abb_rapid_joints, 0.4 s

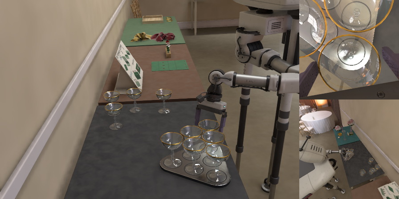R joints -100 84 95 140 112 86 -70, 559 182 131, 23 13 -97, 50 -87 0, 110. Torso joints 661. Base. Camera 1163 1199 826, -28 -86 -43, -94 34 -6
MoveAbsJ [-100.2,84.0,94.8,140.3,111.8,86.5,-70.2], vmax, fine, tool0;
g_MoveTo 110.0;
Set_torso [661.5];
Set_base [0.0,0.0,0.0];

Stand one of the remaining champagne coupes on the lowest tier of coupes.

MoveAbsJ [-90.5,86.6,86.4,141.5,104.0,90.3,-71.7], vmax, fine, tool0;
Set_base [-0.1,0.2,0.0];
